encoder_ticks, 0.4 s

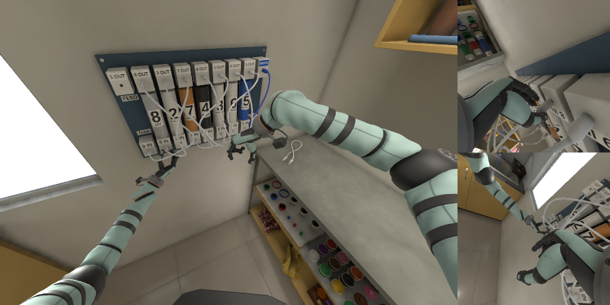R joints 80 43 -56 97 118 -79 13, 456 -5 1178, -1 1 -100, 21 98 0, 31, tips 13 9 104, 13 69 105, 5 36 62. L joints 19 25 -5 70 -24 42 -123, 594 312 1076, 58 0 82, -61 66 43, 25, tips 14 -20 104, 18 -58 105, 3 -58 106. Torso joints 361. Base. Head 4 38. Camera 95 7 1503, 77 5 -64, 7 -100 0
2956,2543,1409,3150,3392,1151,2191,31,13,9,104,13,69,105,5,36,62,2259,2335,1989,2842,1775,2526,653,25,14,-20,104,18,-58,105,3,-58,106,361,0,0,2048,2093,2479

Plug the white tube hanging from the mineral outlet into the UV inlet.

2956,2543,1409,3149,3393,1151,2191,31,13,9,105,13,69,105,5,36,61,2239,2370,1954,2852,1799,2595,744,25,13,-21,104,18,-59,105,4,-58,106,361,0,0,2048,2093,2480
